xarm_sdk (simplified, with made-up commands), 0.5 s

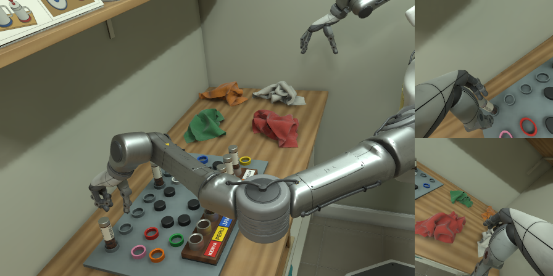R 471 -398 1102, 0 0 -100, 100 0 0, 104, tips 9 -10 133, 25 112 135, 7 113 135, -11 113 131. L 757 522 953, -1 -1 -100, -99 -14 1, 44, tips 14 -20 134, 26 -81 135, 7 -81 135, -11 -44 71. Base. Camera 64 1085 1602, 48 -73 -49, -86 -49 -12
right.set_servo_cartesian([471.2, -398.5, 1102.2, -180.0, 0.0, 90.0])
right.set_gripper_position(850)
right.move_thumb(8.8, -10.0, 133.1)
right.move_index(24.9, 112.2, 134.9)
right.move_middle(6.5, 112.7, 135.3)
right.move_ring(-11.4, 113.1, 131.3)
left.set_servo_cartesian([757.2, 521.8, 953.3, 179.3, -0.7, -82.2])
left.set_gripper_position(363)
left.move_thumb(13.6, -20.1, 134.0)
left.move_index(25.8, -80.7, 135.5)
left.move_middle(7.2, -80.5, 135.4)
left.move_ring(-10.7, -43.6, 71.3)
base.move(0.0, 0.0, 0.0)

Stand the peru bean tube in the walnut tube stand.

right.set_servo_cartesian([471.1, -398.7, 1102.0, -179.9, -0.1, 90.0])
left.set_servo_cartesian([791.8, 550.4, 936.4, 180.0, -0.1, -82.0])
left.move_thumb(14.0, -20.0, 133.9)
left.move_ring(-10.6, -43.6, 70.6)
base.move(-0.1, 0.1, 0.0)
